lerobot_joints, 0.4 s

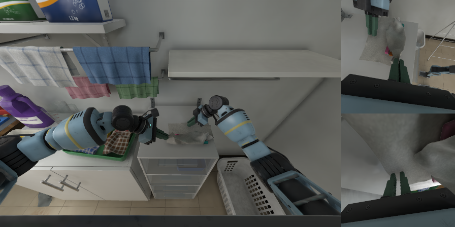R joints 65 16 -32 70 62 -84 -52, 603 -111 897, 12 56 -82, -98 21 0, 11. L joints 83 39 -76 110 81 -51 153, 461 25 966, 13 -69 -72, -99 -3 -15, 2. Torso joints 472. Base. Head 0 43. Camera 152 0 1397, 73 0 -68, 0 -100 0
{"right_j1.pos": 64.7, "right_j2.pos": 16.2, "right_j3.pos": -31.6, "right_j4.pos": 70.1, "right_j5.pos": 62.4, "right_j6.pos": -84.4, "right_j7.pos": -52.4, "right_grip.pos": 10, "left_j1.pos": 82.5, "left_j2.pos": 39.4, "left_j3.pos": -75.7, "left_j4.pos": 110.3, "left_j5.pos": 81.5, "left_j6.pos": -51.2, "left_j7.pos": 152.7, "left_grip.pos": 2, "t1.pos": 471.8, "forward.pos": 0.0, "left.pos": 0.0, "turn_left.pos": 0.0, "pan.pos": 0.0, "tilt.pos": 42.9}

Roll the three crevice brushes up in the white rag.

{"right_j1.pos": 66.3, "right_j2.pos": 15.2, "right_j3.pos": -31.9, "right_j4.pos": 66.5, "right_j5.pos": 62.5, "right_j6.pos": -83.9, "right_j7.pos": -54.4, "right_grip.pos": 10, "left_j1.pos": 82.5, "left_j2.pos": 39.4, "left_j3.pos": -75.7, "left_j4.pos": 110.3, "left_j5.pos": 81.5, "left_j6.pos": -51.2, "left_j7.pos": 152.6, "left_grip.pos": 3, "t1.pos": 471.7, "forward.pos": -0.1, "left.pos": 0.1, "turn_left.pos": 0.0, "pan.pos": -0.1, "tilt.pos": 42.9}
